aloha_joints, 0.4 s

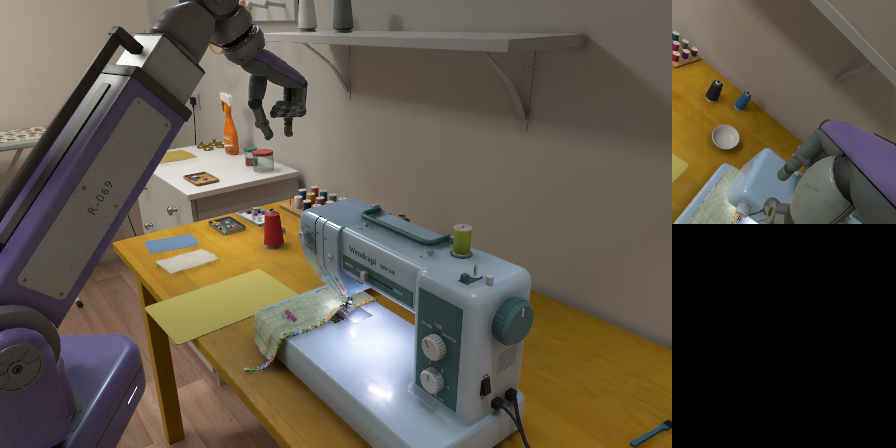R joints -48 136 39 -8 -102 9, 368 341 404, -3 -3 -100, 81 58 -4, 7, tips 15 29 122, 15 66 123, 7 36 87, -9 31 78, -18 32 70. Torso joints 429. Camera 467 -530 579, -1 93 -37, 100 0 -2
[-0.840, 2.371, 0.039, -0.136, -1.775, 0.150, 0.07, 0.015, 0.029, 0.122, 0.015, 0.066, 0.123, 0.007, 0.036, 0.087, -0.009, 0.031, 0.078, -0.018, 0.032, 0.070, 0.429]

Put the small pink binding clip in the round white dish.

[-1.030, 2.361, 0.056, -0.196, -1.791, 0.251, 0.07, 0.014, 0.029, 0.122, 0.015, 0.066, 0.123, 0.007, 0.036, 0.087, -0.009, 0.032, 0.077, -0.017, 0.032, 0.071, 0.429]
